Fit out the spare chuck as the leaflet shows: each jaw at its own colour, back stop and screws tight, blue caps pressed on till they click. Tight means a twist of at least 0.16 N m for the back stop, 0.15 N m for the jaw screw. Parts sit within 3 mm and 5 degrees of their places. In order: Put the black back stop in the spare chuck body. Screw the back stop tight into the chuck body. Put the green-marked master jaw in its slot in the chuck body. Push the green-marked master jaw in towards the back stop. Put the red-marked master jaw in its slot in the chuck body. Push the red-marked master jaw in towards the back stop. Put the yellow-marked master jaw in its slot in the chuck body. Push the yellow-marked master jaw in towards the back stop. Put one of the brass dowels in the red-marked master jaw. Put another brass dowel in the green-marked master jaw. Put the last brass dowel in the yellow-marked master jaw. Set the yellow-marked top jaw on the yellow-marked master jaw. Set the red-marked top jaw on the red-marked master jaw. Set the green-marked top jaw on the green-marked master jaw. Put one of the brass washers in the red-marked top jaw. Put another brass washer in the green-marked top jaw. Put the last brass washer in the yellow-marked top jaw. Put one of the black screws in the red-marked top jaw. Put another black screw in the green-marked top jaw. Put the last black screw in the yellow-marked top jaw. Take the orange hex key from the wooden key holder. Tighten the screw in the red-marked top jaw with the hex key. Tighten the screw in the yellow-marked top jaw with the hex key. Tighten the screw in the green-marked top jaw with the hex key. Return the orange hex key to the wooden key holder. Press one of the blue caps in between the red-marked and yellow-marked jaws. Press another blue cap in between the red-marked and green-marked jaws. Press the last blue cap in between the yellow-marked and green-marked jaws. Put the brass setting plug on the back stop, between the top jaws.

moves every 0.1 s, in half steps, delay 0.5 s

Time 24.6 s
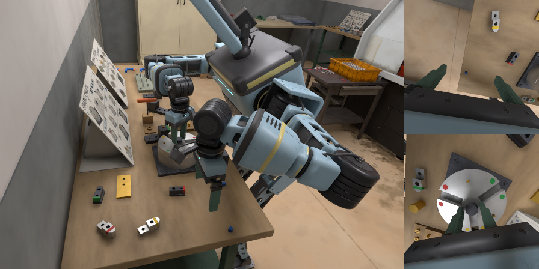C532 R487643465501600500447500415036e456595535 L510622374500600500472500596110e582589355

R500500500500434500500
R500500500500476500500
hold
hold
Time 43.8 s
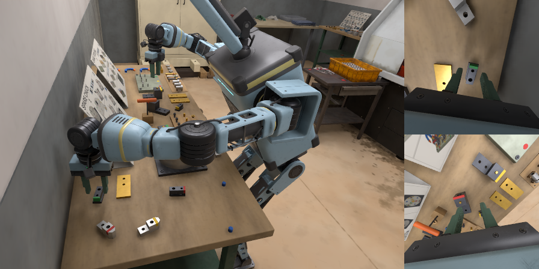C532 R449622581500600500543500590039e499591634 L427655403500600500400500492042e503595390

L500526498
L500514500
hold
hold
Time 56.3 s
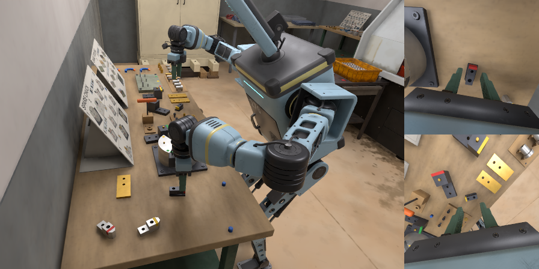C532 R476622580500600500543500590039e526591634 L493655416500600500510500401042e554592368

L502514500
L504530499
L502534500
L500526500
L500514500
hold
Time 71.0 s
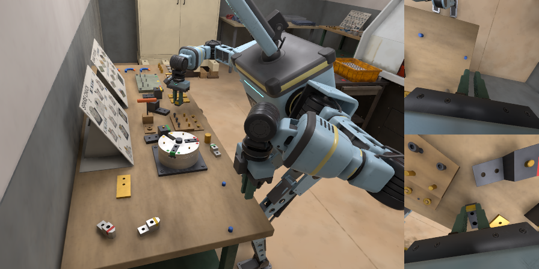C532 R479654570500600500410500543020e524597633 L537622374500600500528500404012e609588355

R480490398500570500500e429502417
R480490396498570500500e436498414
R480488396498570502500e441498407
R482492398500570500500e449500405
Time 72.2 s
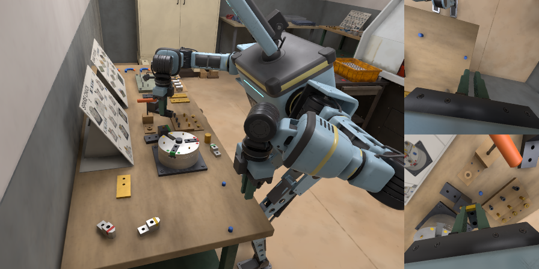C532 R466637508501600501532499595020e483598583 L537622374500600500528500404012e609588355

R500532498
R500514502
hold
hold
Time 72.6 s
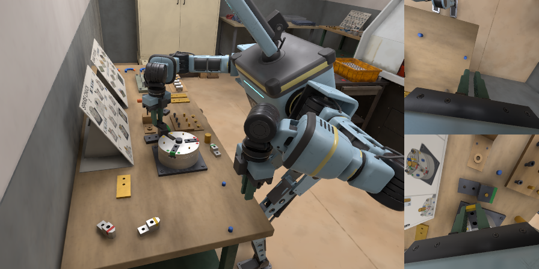C532 R463641490500600501567499574020e480598564 L537622374500600500528500404012e609588355

R500498500
hold
hold
hold
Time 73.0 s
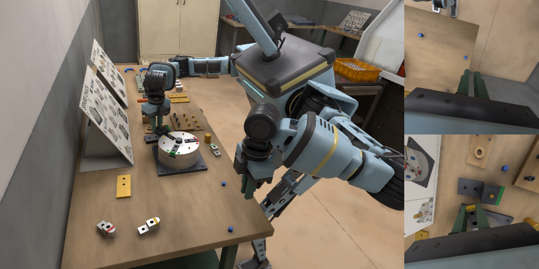C532 R463648489501600500570499572020e480602563 L537622374500600500528500404012e609588355

R505496491493492495500
R511496484488486492500
R512496486491490494500
R508498490
R505502495
R502504498
R497504496
R497502494
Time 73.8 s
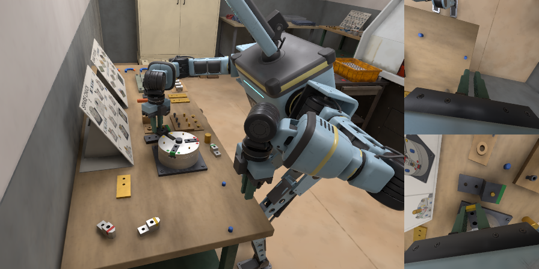C532 R464647487504600496566501575020e480603563 L537622374500600500528500404012e609588355

R499500496500502502500
R502498498503506504500
R504496499505508505500
R506494499505510507500
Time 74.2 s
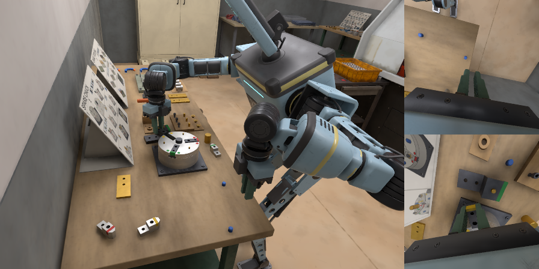C532 R465648486505600495565501576020e480604562 L537622374500600500528500404012e609588355

hold
hold
hold
R510498490500500502500
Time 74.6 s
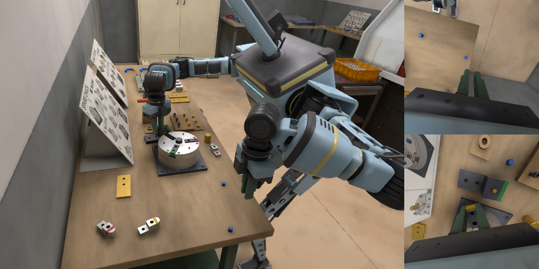C532 R465648486504600495565501576020e480604562 L537622374500600500528500404012e609588355

R521498480500502502500
R526498475
R523498480e499490482
R512498488e500494486
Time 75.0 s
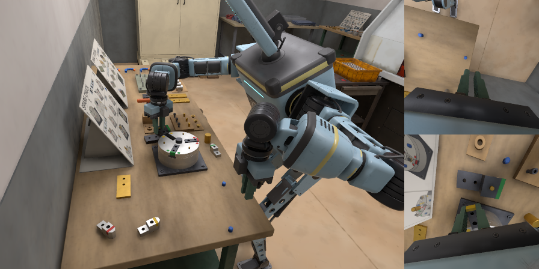C532 R466647485501600498569501573020e480603561 L537622374500600500528500404012e609588355

R503498495500500500500e501500492
Re500500498
hold
hold
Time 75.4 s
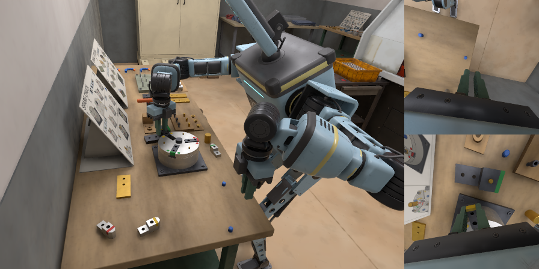C532 R469647482500600499569501572020e480603558 L537622374500600500528500404012e609588355

R500500500500500500510
R500500500500500500507
R500500500
hold
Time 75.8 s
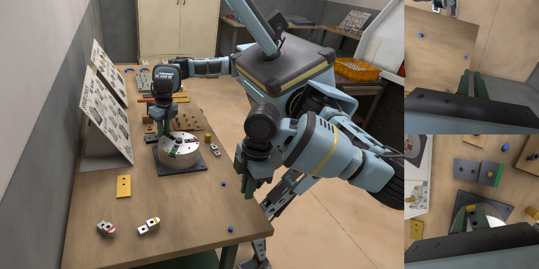C532 R471647481500600499569501572020e480602556 L537622374500600500528500404012e609588355

R498500502
R492498510
R483496517
R477496520502502500500
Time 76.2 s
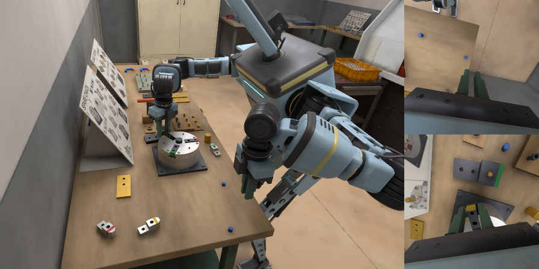C532 R471647481500600499569501572027e480602556 L537622374500600500528500404012e609588355

R479496520
R488498512
hold
R500500500
R500500500500500500485
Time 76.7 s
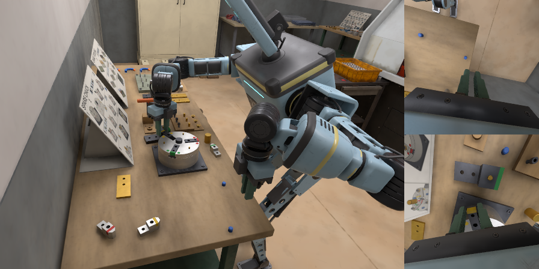C532 R469646482500600499569501572027e480602558 L537622374500600500528500404012e609588355

hold
hold
hold
R504500497
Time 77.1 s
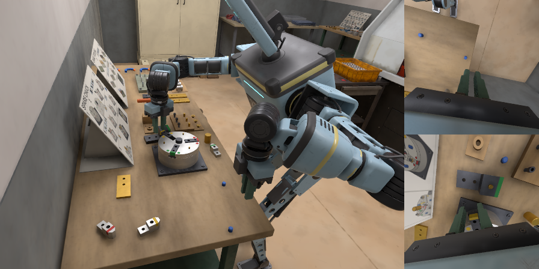C532 R466646485500600500570500572027e480602560 L537622374500600500528500404012e609588355

R514500487
R524500477
R526500475
R522500478
R512500488
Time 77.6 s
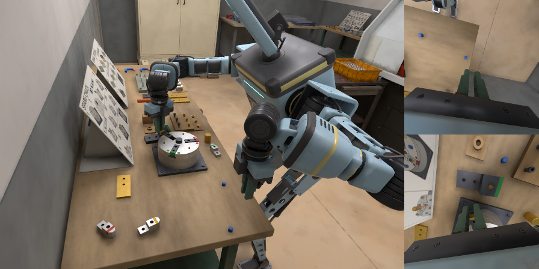C532 R466646485500600500570500572012e480602560 L537622374500600500528500404012e609588355

hold
hold
R496484503
R498468511500498500500
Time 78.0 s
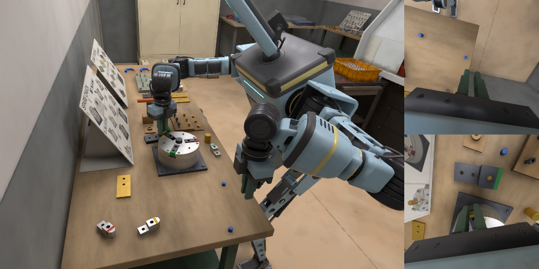C532 R470646481500600500570500572012e480602557 L537622374500600500528500404012e609588355

R509460531500492500500
R527466552500484500500e499480551
R541482572500478500500
R549498585500472500516
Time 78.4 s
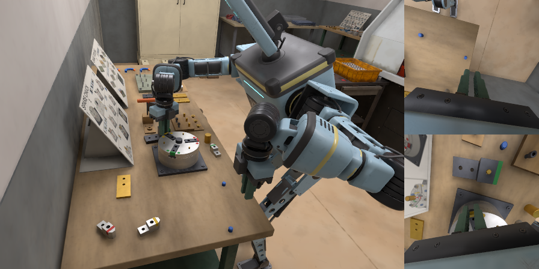C532 R472646480500600500570500572012e480602555 L537622374500600500528500404012e609588355

R552510590500470498500
R552514590500472500500
R554518590502472500500
R552522588502472498500
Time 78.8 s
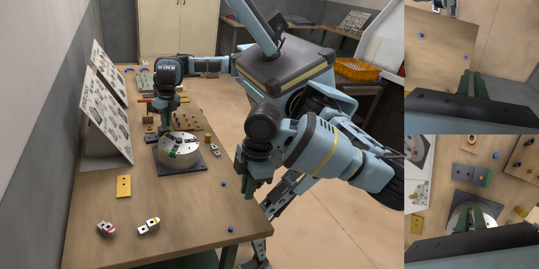C532 R474639486500600500565500576012e480599561 L537622374500600500528500404012e609588355

R546534579502474498500
R540546566502478500500
R526548542502486500500
R512542520
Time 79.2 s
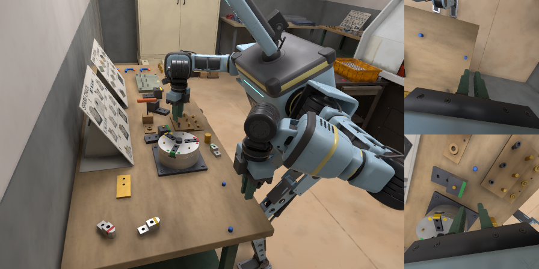C532 R485640505499600499548501588028e483601580 L537622374500600500528500404012e609588355

R503526506
hold
hold
hold
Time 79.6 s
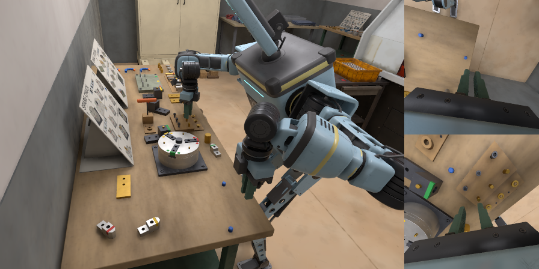C532 R495647521499600500531500595028e490604597 L537622374500600500528500404012e609588355

hold
R500500500
hold
hold
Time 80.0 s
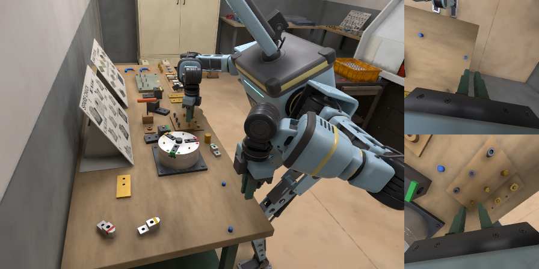C532 R497652524500600500529500596028e492607600 L537622374500600500528500404012e609588355

R498516502e501498508
R497532505e506508509
R499534504e506512509
R500526502e505512505
R500516502
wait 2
R500500500500500500480
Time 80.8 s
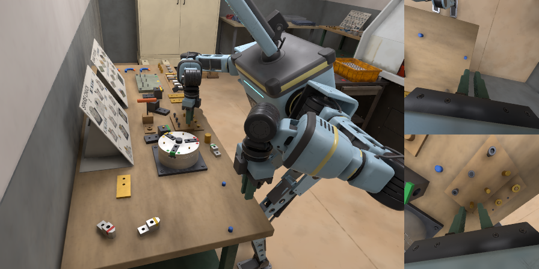C532 R496656524500600500529500596028e492608601 L537622374500600500528500404012e609588355

hold
hold
hold
hold
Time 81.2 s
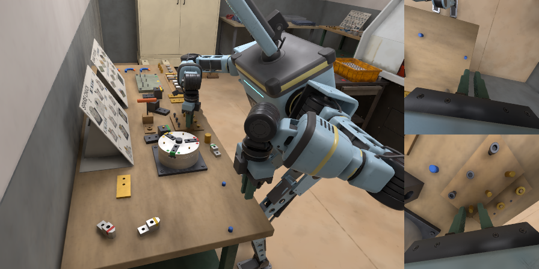C532 R496660525500600500529500596028e493609601 L537622374500600500528500404012e609588355

R500500500500500500497
hold
hold
R500480500
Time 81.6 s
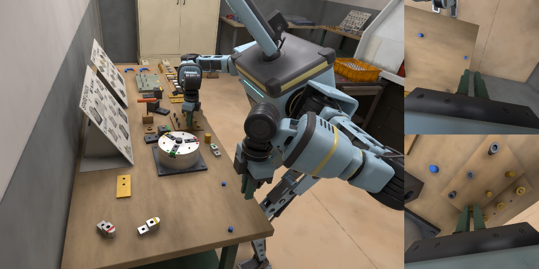C532 R496660525500600500529500596009e493609601 L537622374500600500528500404012e609588355

R500456498
R498434490
R500422476
R501422449
R501430423e457460416
R501452402e458448400
R504470394e466456390
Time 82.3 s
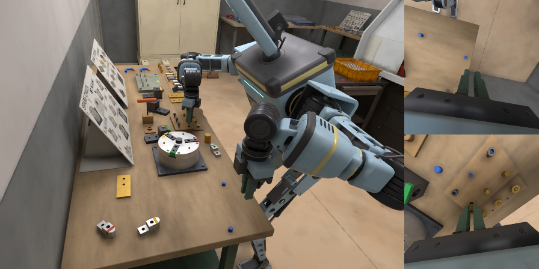C532 R496653524500600500529500596009e492607601 L537622374500600500528500404012e609588355

R503480390e476474386
R503484388e486484385
R503486388e495486389
R501486390
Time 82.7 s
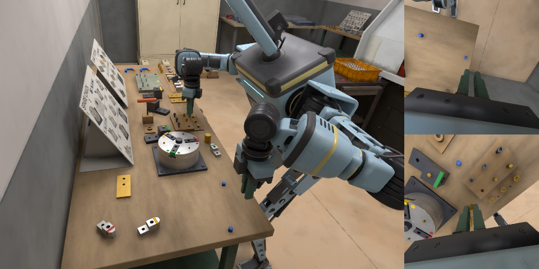C532 R496638512500600500529500596009e485600589 L537622374500600500528500404012e609588355

R501492400
R501502414
R501516449
R499524482
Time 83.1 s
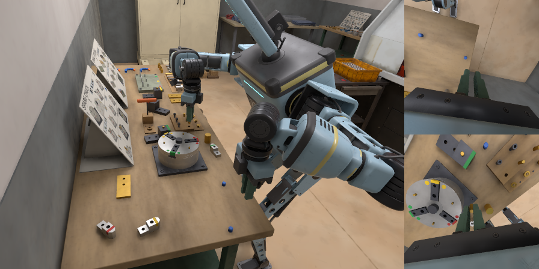C532 R497633488500600501529499596009e480593564 L537622374500600500528500404012e609588355

R498518498
hold
hold
hold
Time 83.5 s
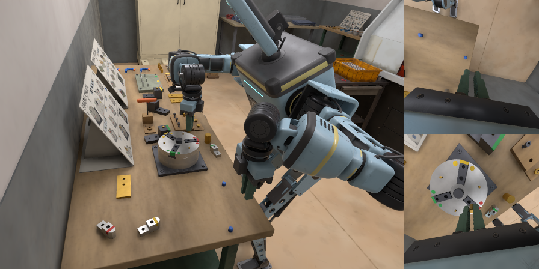C532 R497632469500600501529499596009e481591543 L537622374500600500528500404012e609588355

hold
hold
hold
R500512502
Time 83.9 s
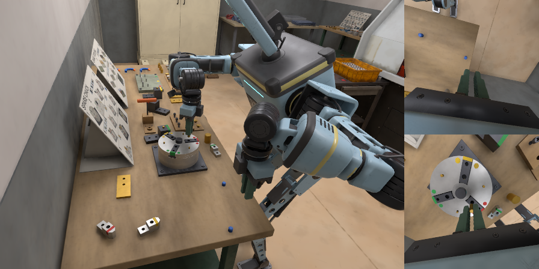C532 R497635467500600501529500596009e481593541 L537622374500600500528500404012e609588355

R501524504
R501526504
R500518502
R500516500
R500520500
hold
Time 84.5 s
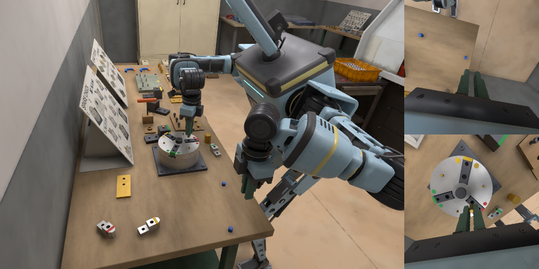C532 R497636467500600500529500596009e481593541 L537622374500600500528500404012e609588355

R500504502
hold
hold
R500500500500500500513
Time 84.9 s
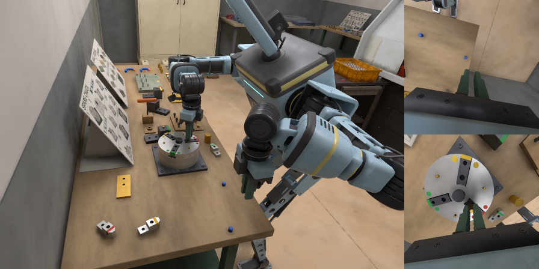C532 R497641468500600500529500596009e481596542 L537622374500600500528500404012e609588355

hold
hold
hold
hold
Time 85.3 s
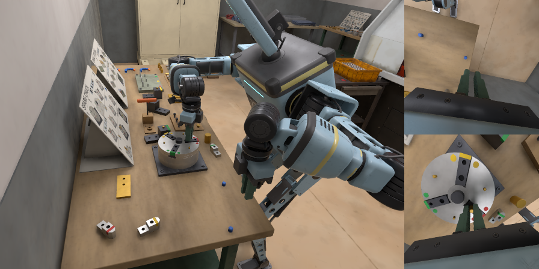C532 R497642468500600500529500596009e481597542 L537622374500600500528500404012e609588355

hold
R500480500
R501462506
R498458533e493472532
R495466564
R494486590
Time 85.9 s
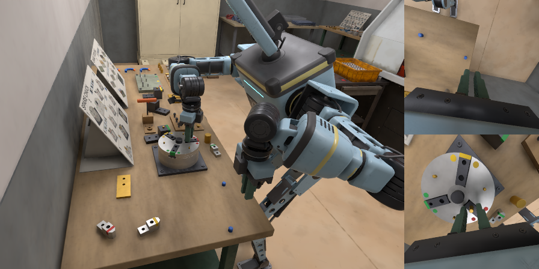C532 R497642468500600500529500596022e481597542 L537622374500600500528500404012e609588355

R492506607500500498506
R493518613
R493522611
R493524611e520510616
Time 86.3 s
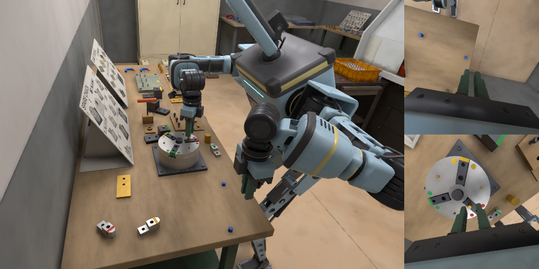C532 R497636470500600500529500596022e481593545 L537622374500600500528500404012e609588355

R493524611
R493524613
R493526611
R494532605
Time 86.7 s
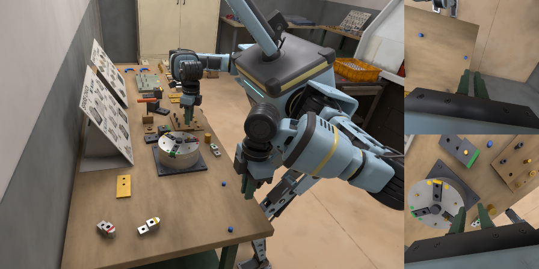C532 R496636492500600500529500596028e480595566 L537622374500600500528500404012e609588355

R494540592
R497544563
R498542533
R498528511
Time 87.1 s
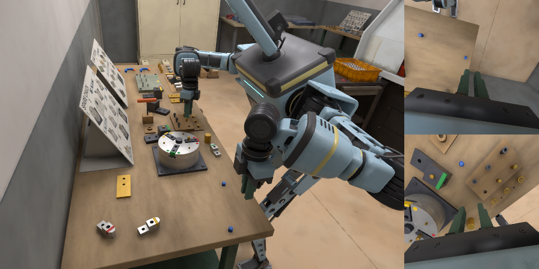C532 R494641516500600499529500596028e486597592 L537622374500600500528500404012e609588355

hold
R500500500
hold
hold
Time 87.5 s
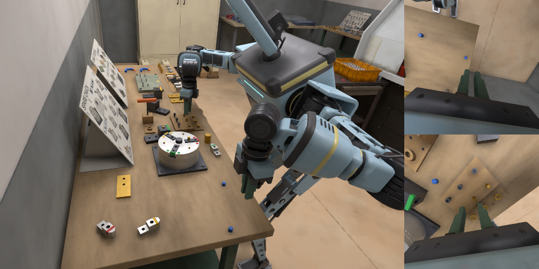C532 R494649535500600499529500596028e499600612 L537622374500600500528500404012e609588355

hold
hold
R498516500
R496532501
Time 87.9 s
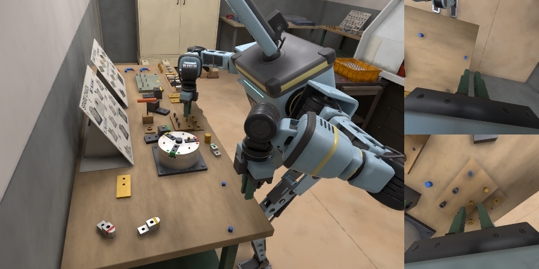C532 R493653537501600500529500596028e500602613 L537622374500600500528500404012e609588355

R498534500e502508500
R500524500e500500498
R500512500e500502500
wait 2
R500500500500498502480
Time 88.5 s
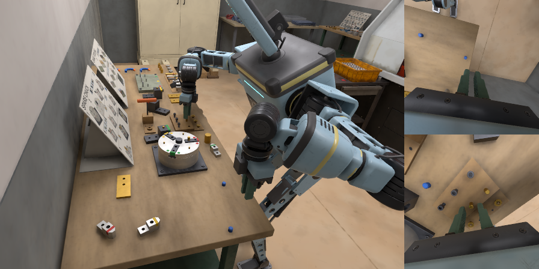C532 R493656537501600500529500596028e500603613 L537622374500600500528500404012e609588355

hold
R500500500500500500500
hold
hold
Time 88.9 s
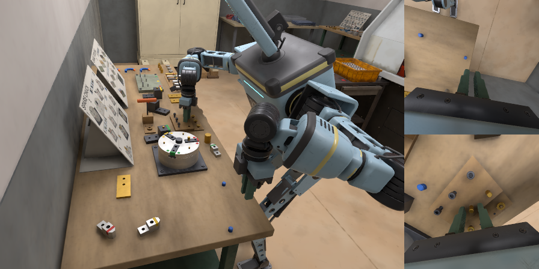C532 R493660537501600500529500596028e500604613 L537622374500600500528500404012e609588355

hold
R500476500500500500497
R500450498
R500424488500502500500
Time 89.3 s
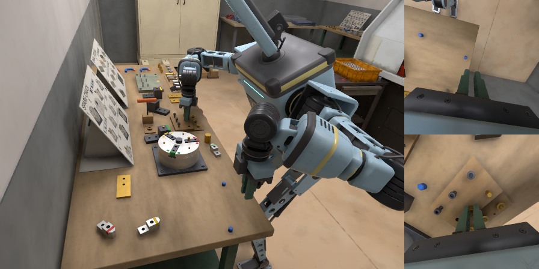C532 R493659537500600500528500596009e500604613 L537622374500600500528500404012e609588355

R497408474500506500500
R495414446500510500500e455464441
R492432420500514500500e443470417
R491458400500518500500e441478395
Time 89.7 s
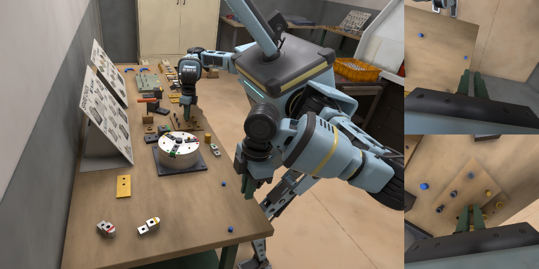C532 R493656537500600500528500596009e500603613 L537622374500600500528500404012e609588355

R491478390500520498500e448486387
R492486388500520500500
R490490388500522500500
R490490388500522500500
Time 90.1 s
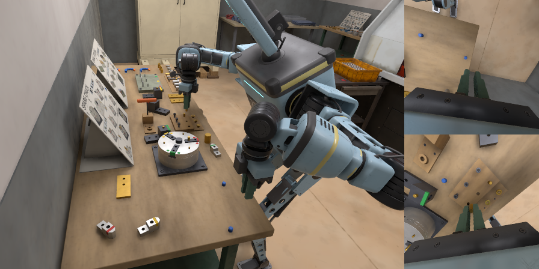C532 R492638528500600500533500594009e495597607 L537622374500600500528500404012e609588355

R490490388498520500500
R490490388498520502500
R490490388498520502500e503480390
R490490386498520500500e510482395
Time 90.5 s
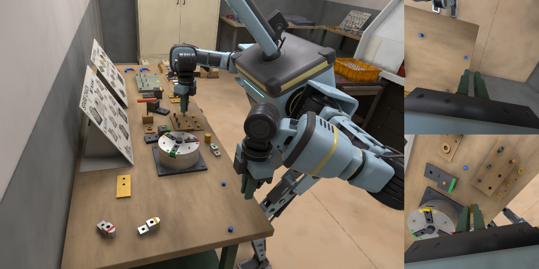C532 R490633508500600500545500589009e483593583 L537622374500600500528500404012e609588355

R489494390498520500500e518484393
R489510404498518500500
R491522424498514502500
R495532458498508502500
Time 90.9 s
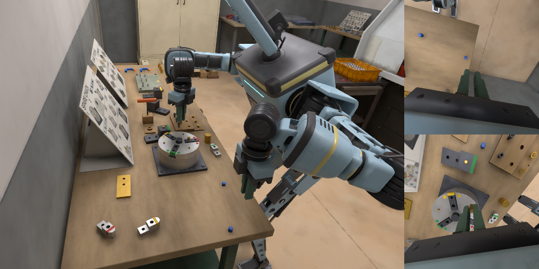C532 R488631481500600501560499580009e480591558 L537622374500600500528500404012e609588355

R498530486
R498518500
hold
hold
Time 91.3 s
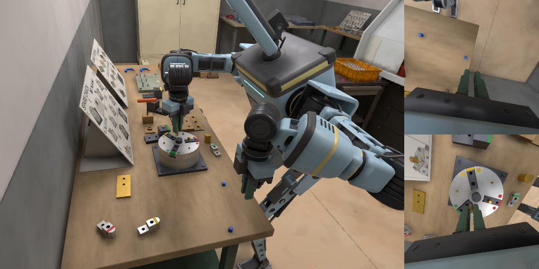C532 R486631459501600500571499571009e483588536 L537622374500600500528500404012e609588355

hold
hold
hold
hold
